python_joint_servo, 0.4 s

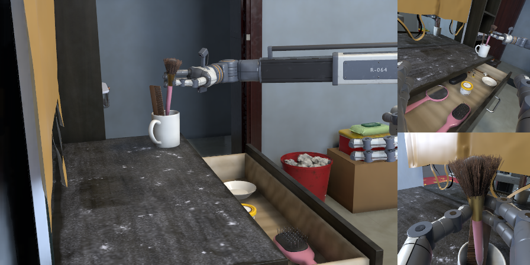R joints 28 88 193 90 -64 -9, 789 -312 312, 80 59 -1, 59 -80 13, 10, tips 0 2 141, 12 31 148, -12 29 148. L joints 44 89 76 86 -96 8, 558 319 305, 60 -79 -7, -78 -61 18, 126, tips 0 75 145, 12 -74 147, -12 -74 147. Torso joints 457. Camera 1069 1127 552, -22 -94 -25, -97 24 -3
right.servo_j([0.486, 1.540, 0.193, 1.579, -1.122, -0.161])
right.gripper.move(0.010)
right.move_thumb(0.000, 0.002, 0.141)
right.move_index(0.012, 0.031, 0.148)
right.move_middle(-0.012, 0.029, 0.148)
left.servo_j([0.761, 1.549, 0.076, 1.498, -1.679, 0.146])
left.gripper.move(0.126)
left.move_thumb(0.000, 0.075, 0.145)
left.move_index(0.012, -0.074, 0.147)
left.move_middle(-0.012, -0.074, 0.147)
torso.move(0.457)

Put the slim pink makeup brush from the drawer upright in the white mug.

right.servo_j([0.480, 1.453, 0.200, 1.620, -1.118, -0.257])
right.gripper.move(0.000)
right.move_thumb(0.000, 0.012, 0.136)
right.move_index(0.012, 0.019, 0.146)
right.move_middle(-0.012, 0.017, 0.145)
